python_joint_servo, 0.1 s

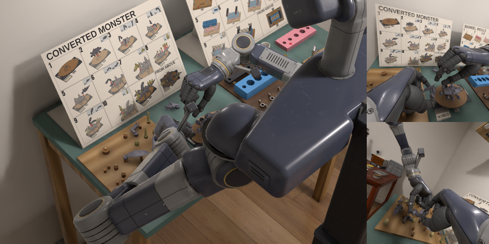R joints 42 31 -59 82 95 -76 -66, 437 -11 139, -11 57 -81, 16 82 55, 7, tips 15 31 125, 16 62 125, 6 44 74, -10 40 66, -22 39 60. L joints 60 61 -123 113 7 -32 117, 423 24 108, 2 -72 -69, -99 -9 6, 20, tips 14 -22 125, 15 -70 126, 7 -44 69, -10 -40 62, -21 -40 56. Torso joints 647. Base. Camera -402 787 1345, 50 -46 -73, -66 -75 1
right.servo_j([0.727, 0.533, -1.026, 1.427, 1.654, -1.333, -1.149])
right.gripper.move(0.007)
right.move_thumb(0.015, 0.031, 0.125)
right.move_index(0.016, 0.062, 0.125)
right.move_middle(0.006, 0.044, 0.074)
right.move_ring(-0.010, 0.040, 0.066)
right.move_little(-0.022, 0.039, 0.060)
left.servo_j([1.046, 1.057, -2.141, 1.964, 0.116, -0.562, 2.038])
left.gripper.move(0.020)
left.move_thumb(0.014, -0.022, 0.125)
left.move_index(0.015, -0.070, 0.126)
left.move_middle(0.007, -0.044, 0.069)
left.move_ring(-0.010, -0.040, 0.062)
left.move_little(-0.021, -0.040, 0.056)
torso.move(0.647)
base.move(0.000, 0.000, 0.000)

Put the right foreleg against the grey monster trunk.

right.servo_j([0.740, 0.499, -1.024, 1.424, 1.654, -1.324, -1.173])
right.move_middle(0.006, 0.043, 0.074)
right.move_little(-0.021, 0.039, 0.060)
left.gripper.move(0.005)
left.move_thumb(0.015, -0.027, 0.124)
left.move_index(0.016, -0.066, 0.124)
